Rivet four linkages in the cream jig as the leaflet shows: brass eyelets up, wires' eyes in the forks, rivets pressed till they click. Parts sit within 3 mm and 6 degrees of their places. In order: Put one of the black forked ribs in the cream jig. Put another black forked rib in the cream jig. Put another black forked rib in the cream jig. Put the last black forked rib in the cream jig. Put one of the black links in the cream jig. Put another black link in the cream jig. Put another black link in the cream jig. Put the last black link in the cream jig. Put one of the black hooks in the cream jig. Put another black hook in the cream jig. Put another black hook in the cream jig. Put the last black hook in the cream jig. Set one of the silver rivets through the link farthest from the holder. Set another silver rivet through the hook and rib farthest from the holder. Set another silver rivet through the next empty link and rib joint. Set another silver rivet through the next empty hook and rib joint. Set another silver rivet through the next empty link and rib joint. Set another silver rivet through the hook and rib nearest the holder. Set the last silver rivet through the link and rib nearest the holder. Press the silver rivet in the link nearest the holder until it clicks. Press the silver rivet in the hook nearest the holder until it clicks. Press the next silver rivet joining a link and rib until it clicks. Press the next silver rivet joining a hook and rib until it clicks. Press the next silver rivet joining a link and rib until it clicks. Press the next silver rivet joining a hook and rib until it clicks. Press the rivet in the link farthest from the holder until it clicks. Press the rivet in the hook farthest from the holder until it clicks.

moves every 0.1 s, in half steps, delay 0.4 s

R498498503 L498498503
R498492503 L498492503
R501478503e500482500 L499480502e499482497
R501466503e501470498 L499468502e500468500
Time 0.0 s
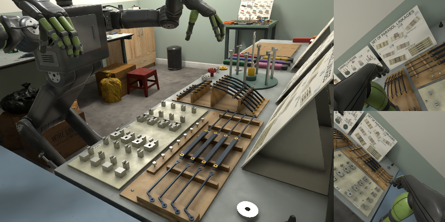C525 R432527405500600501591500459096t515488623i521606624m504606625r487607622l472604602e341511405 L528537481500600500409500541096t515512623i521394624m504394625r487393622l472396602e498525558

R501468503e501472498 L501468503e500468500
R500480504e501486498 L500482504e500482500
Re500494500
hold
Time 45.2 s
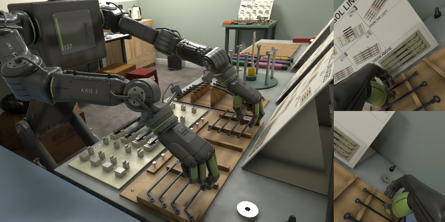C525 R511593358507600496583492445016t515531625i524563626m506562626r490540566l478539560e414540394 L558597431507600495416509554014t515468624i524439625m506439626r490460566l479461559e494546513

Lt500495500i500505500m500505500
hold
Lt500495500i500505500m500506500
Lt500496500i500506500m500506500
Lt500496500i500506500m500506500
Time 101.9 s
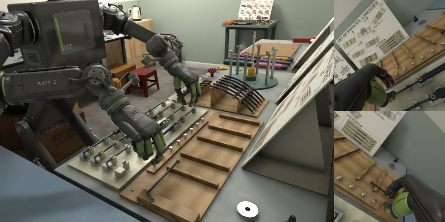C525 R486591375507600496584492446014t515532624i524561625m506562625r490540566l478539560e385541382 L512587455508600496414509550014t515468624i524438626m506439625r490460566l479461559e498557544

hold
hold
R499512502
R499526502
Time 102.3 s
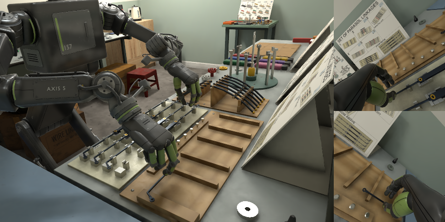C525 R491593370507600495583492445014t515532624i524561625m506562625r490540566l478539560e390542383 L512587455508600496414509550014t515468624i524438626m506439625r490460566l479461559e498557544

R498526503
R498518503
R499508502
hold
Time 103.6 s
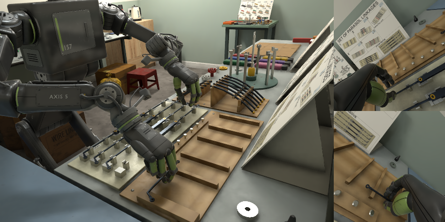C525 R491599370507600495583491445005t515537624i524557625m506558625r490540566l478539560e390545384 L512587455508600496414509550014t515468624i524438626m506439625r490460566l479461559e498557544

Rt501512495i498495497m500496497r500500497l501500497
Rt502514495i499494498m500494497
R499496502r500500497l501501497
R501484503t502512496r500500497l501501497
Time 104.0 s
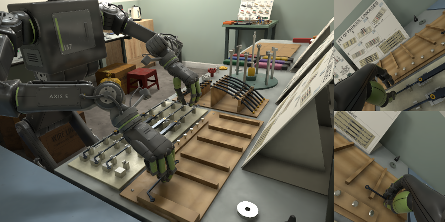C525 R491599370507600495583491445001t515538625i524554626m506555626r490540566l478539560e390545384 L512587455508600496414509550014t515468624i524438626m506439625r490460566l479461559e498557544

R497472505
R487462513r500500497l500500498
R472460523r500500497l500500498e475480487
R450468540
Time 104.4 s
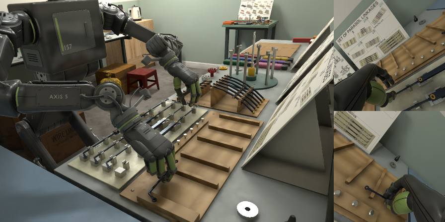C525 R491599370507600495583492445000t515540624i524554626m507555625r490540563l479539557e390545384 L512587455508600496414509550014t515468624i524438626m506439625r490460566l479461559e498557544

R430482559r500501497l500501498
R423496566
R429506560
R449516542502500501500
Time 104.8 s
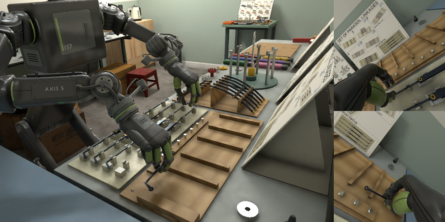C525 R488592373507600495583491445000t515540624i524554626m507555625r490540560l479540554e387542383 L512587455508600496414509550014t515468624i524438626m506439625r490460566l479461559e498557544

R471520525r499501499l500501499
R487514513
hold
hold
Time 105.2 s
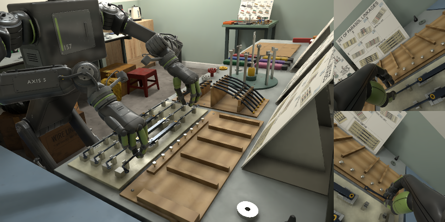C525 R473591385507600495583491445000t515540624i524554626m507555625r490541557l479541552e375542381 L512587455508600496414509550014t515468624i524438626m506439625r490460566l479461559e498557544

hold
R499502502500510500500
R497506501500518500500e515502502
R499508502500512500500
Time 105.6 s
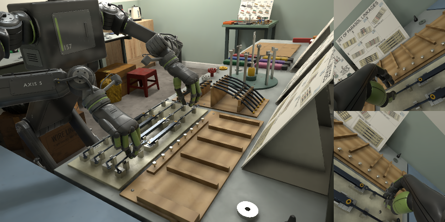C525 R469594389507600495583492445000t515540624i524554626m507555625r490542556l478542551e372543381 L512587455508600496414509550014t515468624i524438626m506439625r490460566l479461559e498557544

R500508500
R499512502
R499512502
R504508509
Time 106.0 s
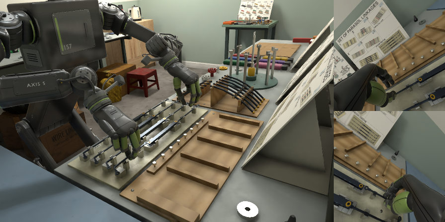C525 R469596389506600495579492439000t515540624i524554626m507555625r490542556l478542551e374544381 L512587455508600496414509550014t515468624i524438626m506439625r490460566l479461559e498557544

R507502516
R509500520
R509500517
R506500510
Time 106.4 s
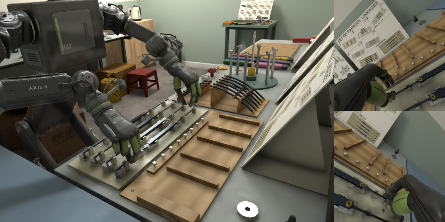C525 R469598389506600495578492438000t515540624i524554626m507555625r490542556l478542551e374545381 L512587455508600496414509550014t515468624i524438626m506439625r490460566l479461559e498557544

hold
hold
Rt502509497i499495498m499496498r500501500
Rt501503499i499498499m500498499
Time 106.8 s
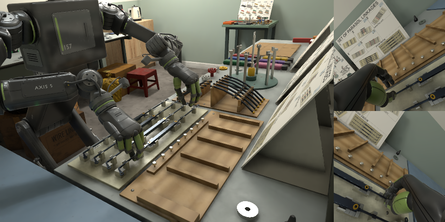C525 R471598392506600495578492438000t515540624i524553625m507555625r490542556l478542551e377546382 L512587455508600496414509550014t515468624i524438626m506439625r490460566l479461559e498557544

Rt500499500i500501500m500501500r500499500
Rt500497500i500504500m500503500r500499500
R498498503t500495500i500505500m500505500
Rt500494500i500507500m500507500r500500503l500498504
Rm500503500r500499503l500499503
Ri500503500m500501501r500499507l501498506
R499496502t501499500l501499504 L499498502500502500500
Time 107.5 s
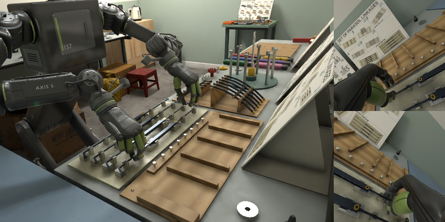C525 R471599392506600495578492438004t514537624i524556625m507557625r490541556l478542551e377546382 L512587455508600496414509550014t515468624i524438626m506439625r490460566l479461559e498557544

R499486502l500500503 L503498499500506500500
R501474503r500500502l500500502 L508498495500510500500
R508468507500494500500r500500502 L510500492500516500500
R516468512499486502500r500500502 L513502489500522500500
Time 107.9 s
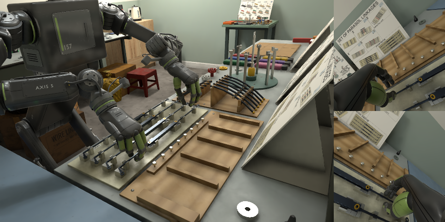C525 R471598392506600495578492439014t514532624i524561625m507561625r490540561l478540556e377546382 L512587455508600496414509550014t515468624i524438626m506439625r490460566l479461559e498557544

R533472519499478502500l501500501 L518502485501526503500
R548482529501472503500r500500501 L520502482501526503500
R561488534502468501500 L522502478500524500500
R565494539500468500500 L524504479500524500500
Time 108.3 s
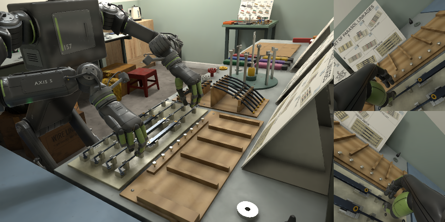C525 R472593393506600495580492441014t515532624i524561625m507561626r490540565l478539558e377545382 L514588453507600496419508558014t515468624i524438626m506439625r490460566l479461559e499556545

R567496540500468500500e559494514 L522504478500526500500
R565498539500468500500 L520506482500526500500
R557500534500468500500 L515506486501524503500
R545504527502470501500 L511506490501522503500
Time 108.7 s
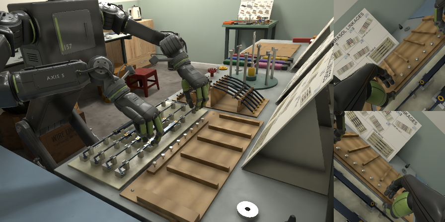C525 R484590399506600497591494460014t515532624i524561625m507561626r490540566l479539559e385544383 L518589449505600496432507573014t515468624i524438626m506439625r490460566l479461559e500554545

R531508518500474500500 L507504492500520500500
R519508511500482500500 L502506497500514500500
R506504506500492500500 L500502500500506500500
hold
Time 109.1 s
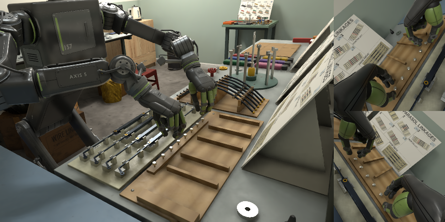C525 R497591406505600499598495483014t515532624i524561625m507561626r490540566l479539559e397543386 L523590445503600496447505584014t515468624i524438626m506439625r490460566l479461559e500552543

hold
R497498501500500500500
hold
R500500500 L499500502
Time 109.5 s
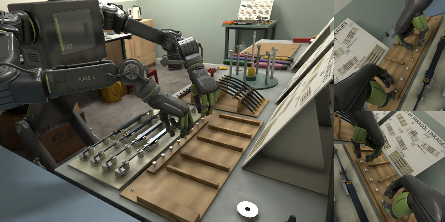C525 R501592408505600500600495494014t515532624i524561625m507561626r490540566l479539559e401543388 L524592444503600496454505589014t515468624i524438626m506439625r490460566l479461559e501552543

R498514499 L499512502
R498526499 L499526502
R498526499 L499526502
R500518500 L500516500498502499500
R499508502 L497508501
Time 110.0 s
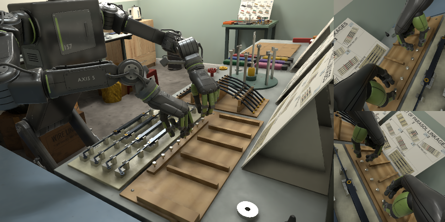C525 R501593408505600500600495494014t515532624i524561625m507561626r490540566l479539559e401543388 L524592444503600496454505589014t515468624i524438626m506439625r490460566l479461559e501552543

hold
hold
hold
hold
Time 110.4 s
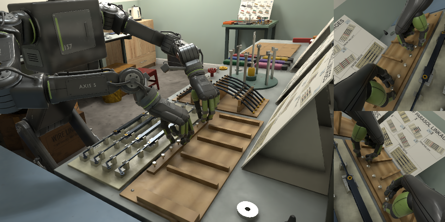C525 R501598408505600500600495494014t515532624i524561625m507561626r490540566l479539559e401545389 L524597444503600495455505589014t515468624i524438626m506439625r490460566l479461559e500554543

hold
R498498499
hold
R497498501
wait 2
Rt500504500i500495500m500494500 Lt500495500i500505500m500505500
